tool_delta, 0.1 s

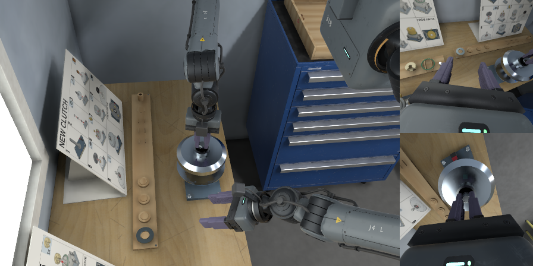R 35 914 767, 0 100 0, 99 0 -13, 16. L 53 858 503, -78 57 26, 31 0 95, 60. Base. Camera 1073, 2 75 66, 100 -3 0

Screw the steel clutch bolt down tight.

R501500501500500555494 L500500500 B500500500
